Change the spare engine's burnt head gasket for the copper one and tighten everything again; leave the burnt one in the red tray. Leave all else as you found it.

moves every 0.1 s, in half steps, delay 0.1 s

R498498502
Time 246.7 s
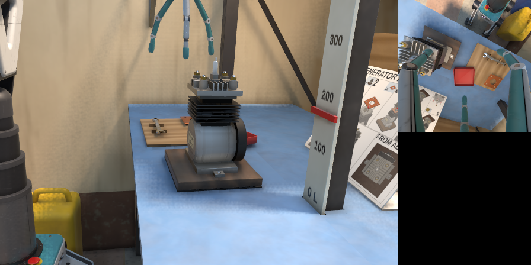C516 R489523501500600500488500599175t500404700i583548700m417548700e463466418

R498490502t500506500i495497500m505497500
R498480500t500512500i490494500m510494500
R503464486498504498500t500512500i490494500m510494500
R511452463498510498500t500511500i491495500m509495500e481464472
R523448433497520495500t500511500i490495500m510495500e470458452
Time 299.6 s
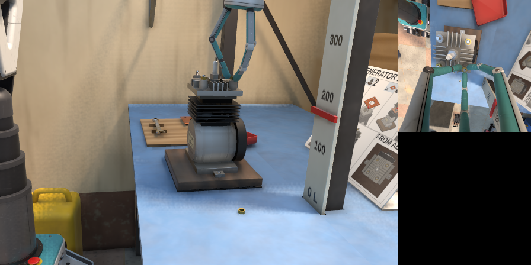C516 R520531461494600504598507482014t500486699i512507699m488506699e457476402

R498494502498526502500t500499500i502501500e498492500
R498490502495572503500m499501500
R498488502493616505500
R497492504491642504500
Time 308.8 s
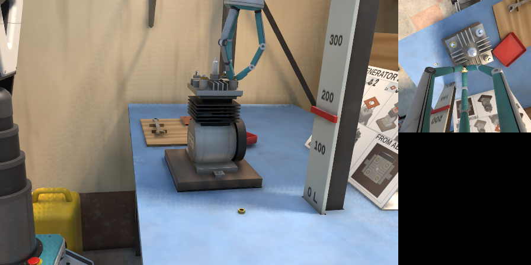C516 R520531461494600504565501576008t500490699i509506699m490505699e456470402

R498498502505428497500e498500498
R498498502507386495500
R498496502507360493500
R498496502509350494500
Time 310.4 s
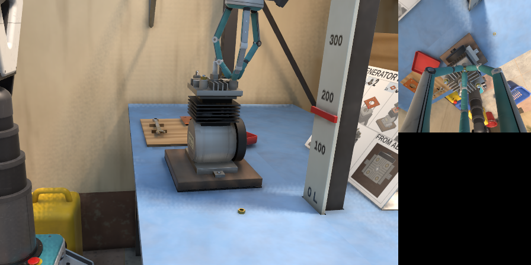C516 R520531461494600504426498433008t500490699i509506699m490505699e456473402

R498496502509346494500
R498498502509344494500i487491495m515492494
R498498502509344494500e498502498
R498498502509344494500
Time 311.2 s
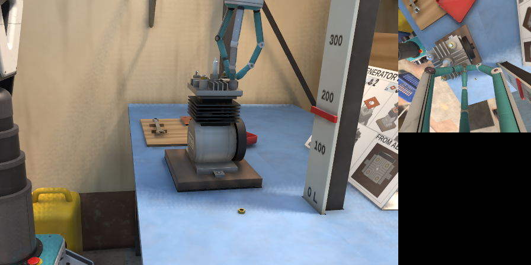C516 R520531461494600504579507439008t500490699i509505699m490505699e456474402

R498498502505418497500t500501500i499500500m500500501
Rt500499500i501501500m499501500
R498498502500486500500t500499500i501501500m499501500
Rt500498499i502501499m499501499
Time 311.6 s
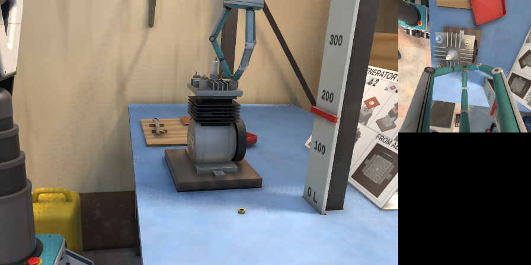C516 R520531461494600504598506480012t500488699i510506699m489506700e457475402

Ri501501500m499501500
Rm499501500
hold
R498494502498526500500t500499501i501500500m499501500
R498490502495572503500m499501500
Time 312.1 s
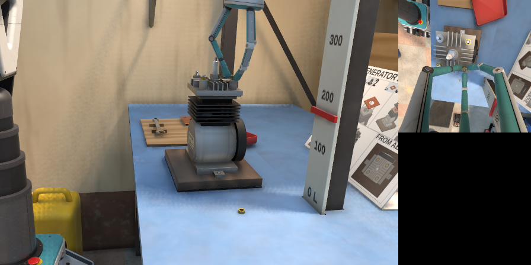C516 R520531461494600504598507482015t500486698i512507699m488507699e457475402

R498488502493616505500t500499501i502500500
R498490502493642505500m499500500e500492500
R497494504491652504500t500499500e496490497
R496496501491654506500i500501500
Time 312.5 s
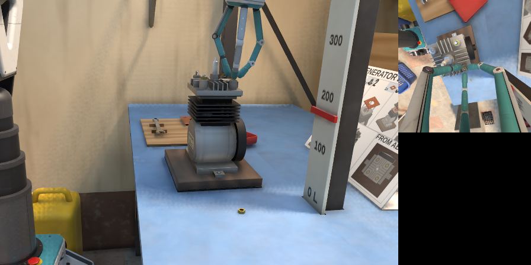C516 R520530461494600504576507436018t500485699i513507699m487508699e457474402

R498496502491654506500
R498498502491654506500
R497498504491656504500
R497498504491656504500
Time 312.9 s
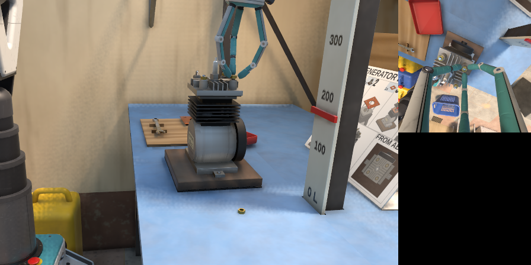C516 R520530461494600504501504400019t500484699i513508699m486508699e456473402

R498496502491656506500
R498496502491656506500
R498498502491656506500
R495498503489654506500e498494500
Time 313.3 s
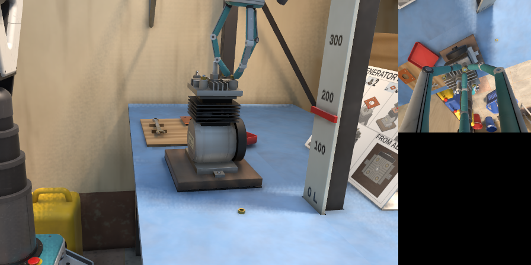C516 R520530461494600504424498435019t500484699i513508699m486508699e456473402

R496498501491654506500
R498496502491656506500
R498498502491656506500
R498496502491656506500
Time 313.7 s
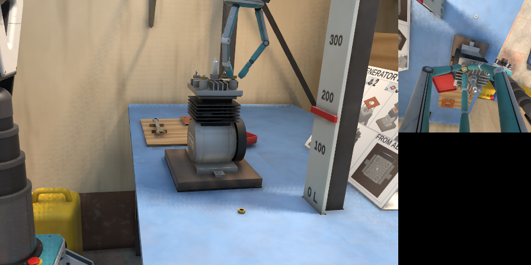C516 R520530461494600504402493517019t500484699i513508699m486508699e456472402

R498498502491656506500e502492502
R498496502491656506500
R498498502491654506500
R498498502491654506500
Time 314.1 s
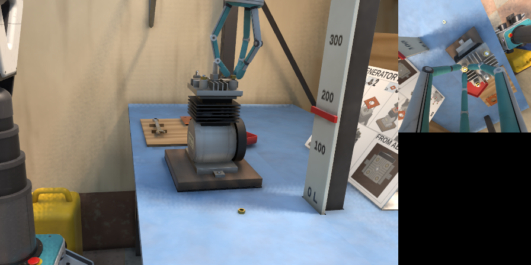C516 R520530461494600504450493586019t500484699i513508699m486508699e456470402

R498500502491654506500t500504500i497498500m504498500
R497502504491656506500
R495504503491630504500t500504500i497498500
R495504503495584503500t500500501i501500500m500501500
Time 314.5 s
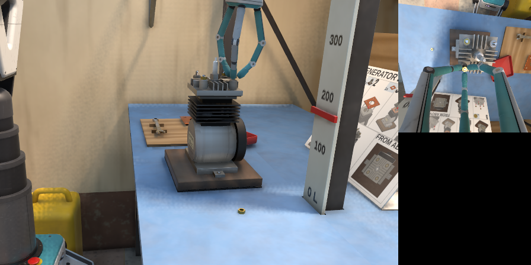C516 R520530461494600504534498594013t500487699i512507699m489506699e456470402

R498502502498540502500t500505498i495497498m505497498
R498500502t500509496i489494495m511493495
Rt500512495i485492494m515490494
Rt500507498i491495497m509494497
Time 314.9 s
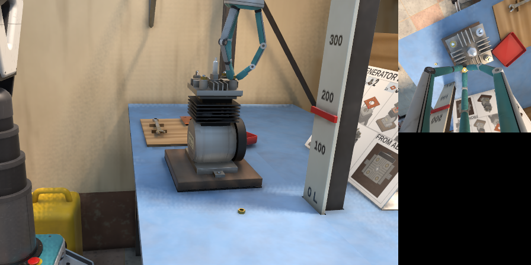C516 R520531461494600504565501576010t500489699i510506698m490506699e456470402

R498496502500492500500
R498496502502452498500e498498500
R498496502505404497500
R498496502507368493500
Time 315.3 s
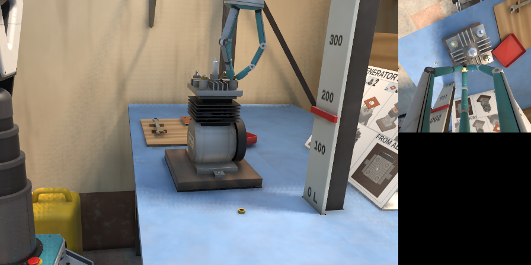C516 R520531461494600504560501580009t500489699i510506698m491505699e456470402

R498498502509352494500
R498498502509348494500t500508497i490493496m511494496
R498498502509346494500t500509497i488492495m512493495
R498498502509344494500t500510496i487491494m514492494
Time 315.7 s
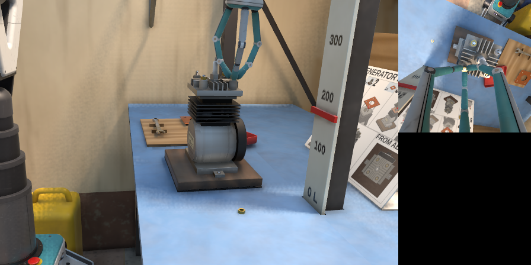C516 R520531461494600504488495599009t500489699i510506699m491505699e456470402

R498496502509344494500i486492494
R498496502509344494500
R498496502509346494500t500509497e500502500
R498496502509346494500
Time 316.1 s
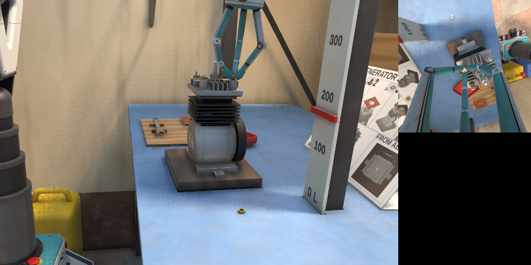C516 R520531461494600504416492554008t500490698i510506698m491506699e456472402

R498496502509344494500
R498496502509344494500
R498496502510344492500
R498496502510344492500
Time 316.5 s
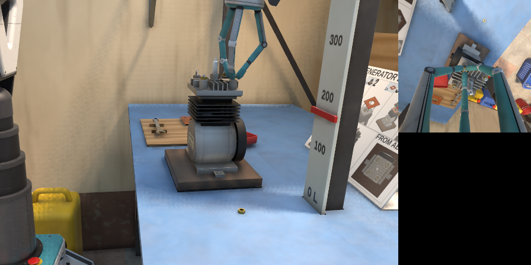C516 R520531461493600504405495471008t500490698i509506698m491506699e456472402

R498496502509344494500
R498496502509344494500
R498496502509346494500
R498496502509346494500e500502500
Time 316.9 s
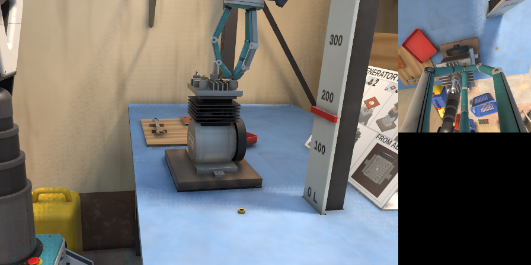C516 R520531461494600504461501408008t500489698i509506698m491505699e456474402

R498496502509346494500
R498496502509344494500i488493496
R498496502509344494500
R498496502509344494500
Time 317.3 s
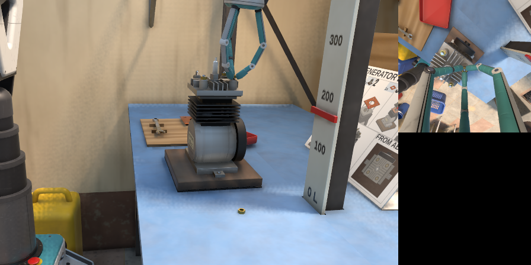C516 R520531461494600504545506411008t500489698i509505698m491505699e456474402

R498498502509352494500
R497496504507392495500
R498492502
R498486502
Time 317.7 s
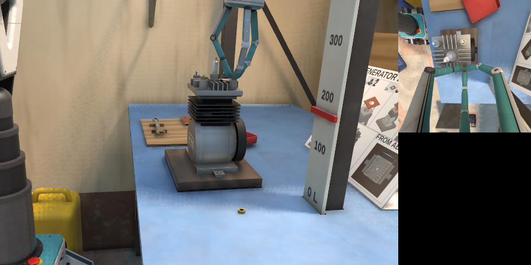C516 R520531461494600504596507471008t500489698i509505699m491506699e457475402

R498478502t500506498i491496496m509494496
R497472504m508493496
R495468503
R495474503i491496497
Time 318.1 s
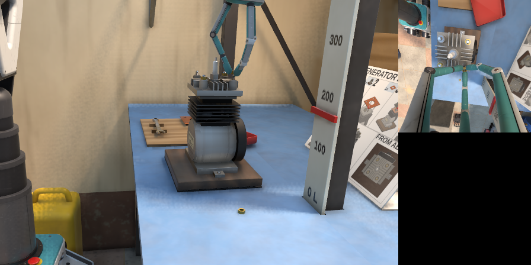C516 R520528461494600504598506481009t500489698i510505698m491506699e457474402

hold
R498492502
hold
hold
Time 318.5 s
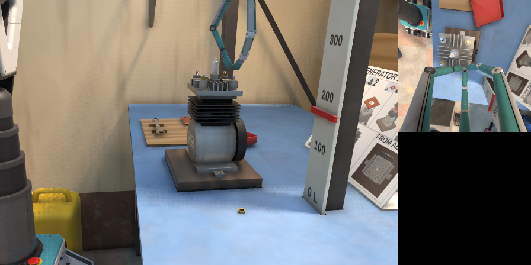C516 R520525461494600504598506481009t500489698i510505698m491505699e457473403

hold
R498484502
R498468500
R503446486498510500500
R507442471498526502500
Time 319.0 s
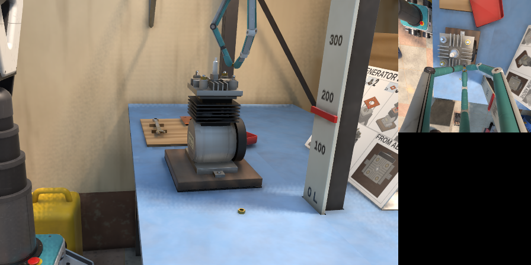C516 R520523461494600504598507481009t500489698i510505698m491505699e457472403

R514486448496562501500e487488481
R519546430494596501500
R522598423492622501500
R522620423492632501500i490496496m510493496
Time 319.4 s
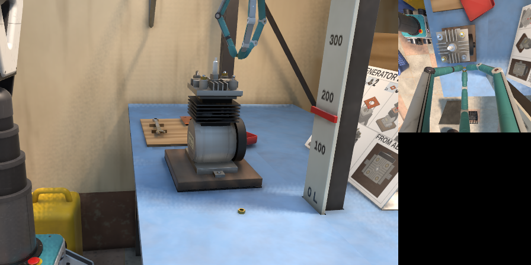C516 R522520454495600504589507455009t500489698i510505698m491505699e455470401

R522628427492636501500t500508498i488495496m511492495
R520630426492636501500t500509497i487494495m513491494
R519630428492638499500t500510497i486494495
R519632428492638499500
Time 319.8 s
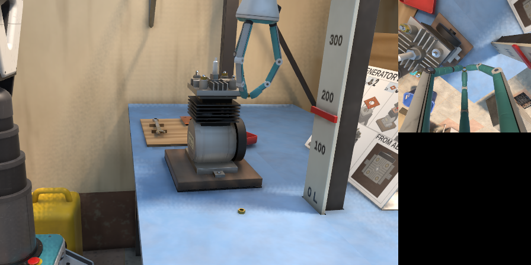C516 R526541441496600503534504406008t500489699i509505698m491505698e452478394

R519632428494638497500
R519632428494638497500i487493495
R521630431494636497500
R518628436494632497500
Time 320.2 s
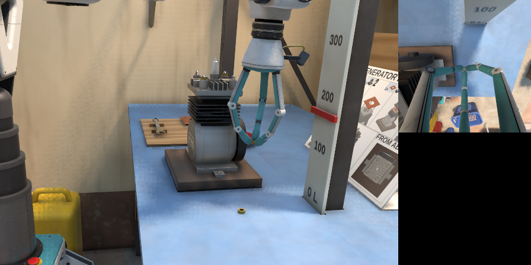C516 R530563429498600501459500409008t500489699i509505698m491505698e450487391

R513616452496608497500e499546506
R506600469497578495500
R503572484499544496500
R499548494
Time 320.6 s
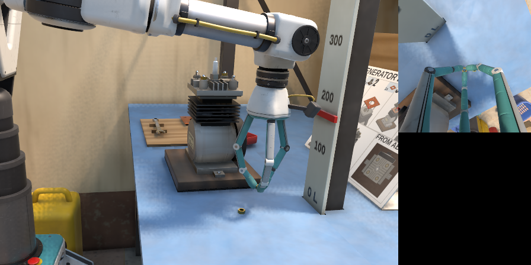C516 R533583420499600500412499452008t500489699i509505698m491505698e450495391

R498530500
R498520502500502500500t500507498i490495496m510494496
R498512502t500502499i497498499m504498499
Rt500499500i501500500m499500500
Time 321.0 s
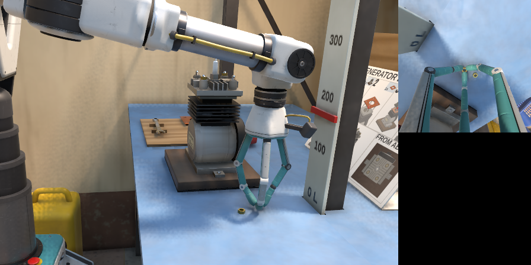C516 R533590419500600500408500460008t500489699i509505698m491505698e449498392

Rt500499500i501501500m499500500
Rt500498500i501501500m498501500
Rt500498500i501501500m498501500
Rt500495500i505503500m495503500
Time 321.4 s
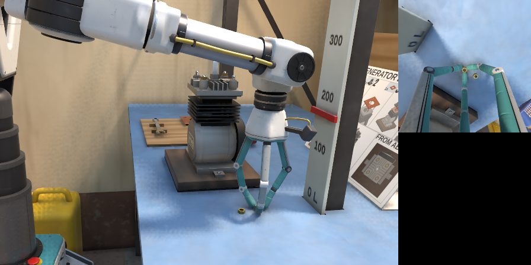C516 R533591419500600500408500460013t500487699i511506699m489506699e450498392

Rt500494500m495503500
Ri505503500m495503500
Ri502502501
Ri501501501
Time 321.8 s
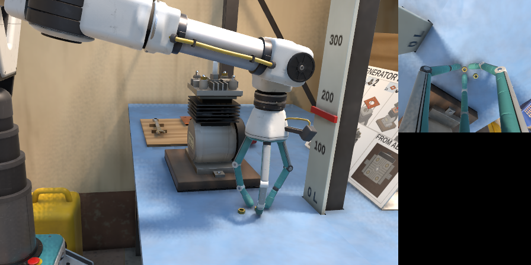C516 R533591419500600500408500460025t500481699i516509699m484509699e450498392

Rt500499501
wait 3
R497484504t500504500i497498500m501499501
R495468505500504500500t500505500m503498501
R490440510500520500500i497498500m504498501
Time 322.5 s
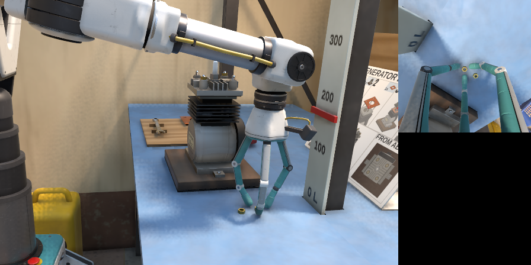C516 R533590419500600500408500460025t500481700i516509700m483510700e450498392

R485414517500544498500t500505498i494497498m506497498
R476388528502570498500t500500499i499500500m501500500
R469372535502590498500t500499500
R464362540504602501500
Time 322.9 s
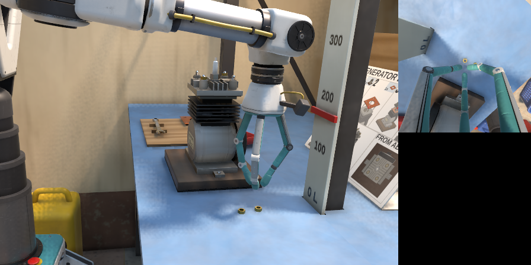C516 R530574423501600501400501492018t500485699i513508699m487508700e447491388

R464360542504608501500
R464360542504608503500i501500500
R464358542504610503500
R461358544504610503500e494448497
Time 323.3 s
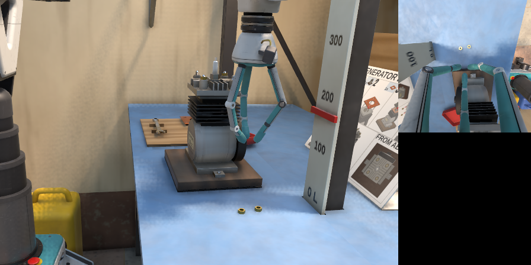C516 R526554428502600502410501543019t500484699i514508700m486508700e445485385

R459360545506610503500e496448499
R454366552506610503500e496450501
R446374561506610503500e501456506
R435392576506610503500e502458509
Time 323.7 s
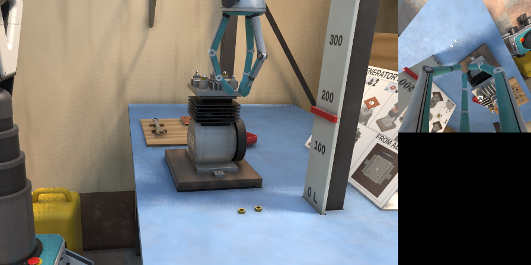C516 R519532436503600504451498587019t500484699i514508700m486508700e444476385

R427410588505608505500
R424432592507600505500
R427450586507590505500
R443476565506566503500
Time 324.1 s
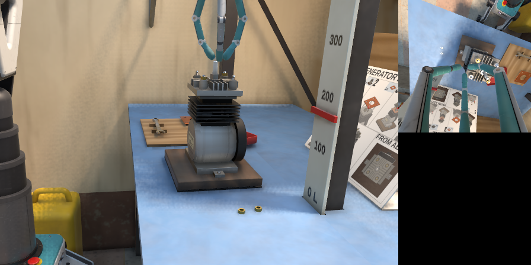C516 R508518450504600505508495600019t500484699i514508700m486508700e444470386

R461494544504542503500
R478502522
hold
R495500505
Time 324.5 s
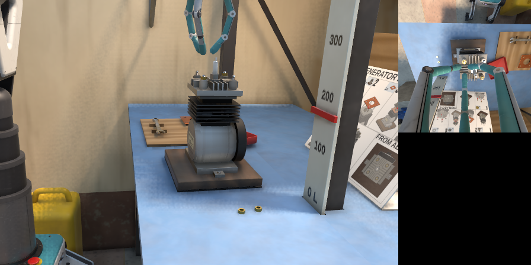C516 R502517457504600506532493595019t500484699i514508700m486508700e445469387

hold
hold
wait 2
R498506502498490500500
R498520502498478500500
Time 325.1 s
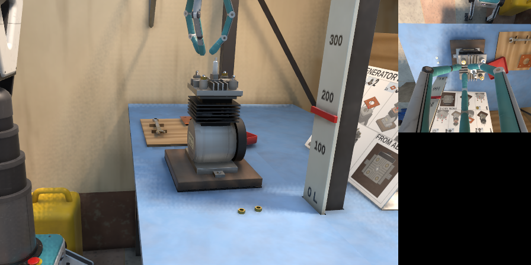C516 R502517457504600506532493595019t500484699i514508700m486508700e445469387

R498540502498456498500
R498556502499444496500
R498558502499450496500
R498552502498468498500
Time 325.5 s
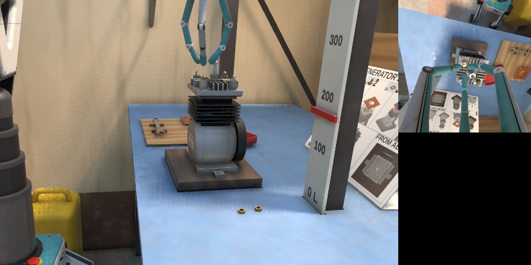C516 R502524457504600506509494599019t500484699i514508700m486508700e445472386

R497540504
R497530504t500502500i497499500m503498500
R498518502500498500500t500505500i496498500m505497500
Ri496498500m505497500
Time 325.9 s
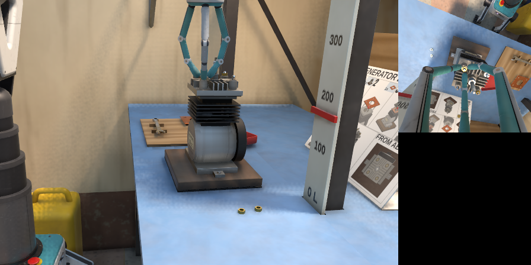C516 R502531457503600506499494600017t500485699i513507700m487507700e445475385

R498500502t500505500i496498500
Rt500503499i496497498m506496497
Rt500506497i491494496m511493495
Ri491495496
Rt500507497i490495496
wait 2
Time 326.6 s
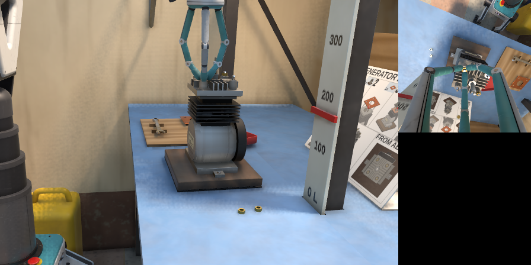C516 R503532457503600506499494600009t500489698i509505699m491506699e445476385

R496496501499452496500
R496496501497404493500e498500498
R498496502496366491500
R498496502494352491500t500507498i491494496m513494495
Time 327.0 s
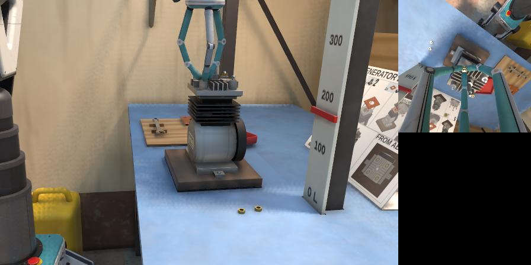C516 R502532457503600506469495595009t500489698i508506699m490504699e444476385

R498496502494346491500t500509497i490492496m516494494
R497496504494344491500t500510497i489491495m517494493e500504500
R497496504494344491500
R497496504494344491500
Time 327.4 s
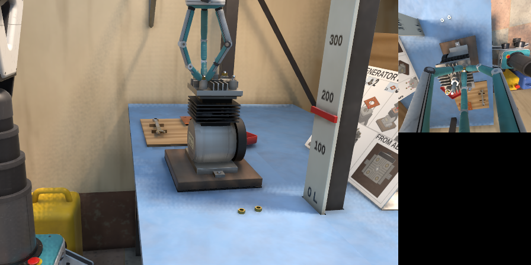C516 R502532457503600506408501539008t500489698i508506699m490504699e445476385

R497496504496344491500i488491495
R498496502496344491500
R498496502496344491500e498502498
R498496502494344489500
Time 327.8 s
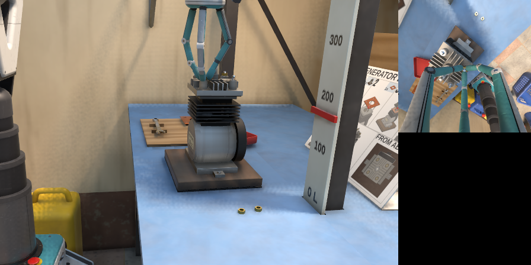C516 R503532457503600506411505454008t500489699i509505699m491505699e445477386

R497496504494346489500
R497496504496346491500
R498496502496344491500
R498496502496344491500i487490493m515494494e498506498
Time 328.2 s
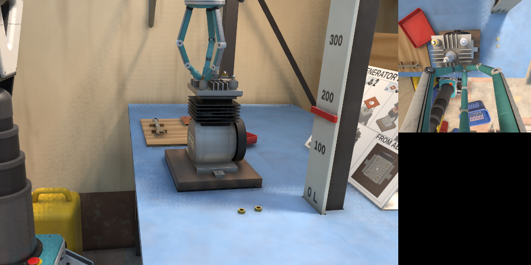C516 R503532457503600506478506403008t500489699i509506699m491505699e445477386

R496496501494344491500
R495496503494344491500
R497496504494344491500
R497496504496344491500e498504498
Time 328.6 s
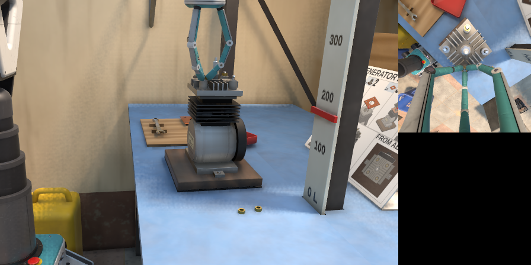C516 R503532457504600505561502421008t500490699i509505699m492505699e445478386

R497496504496346491500
R497496504496346491500
R495496503494344491500
R495496503494352491500t500507498i490493496m511494496e495500495
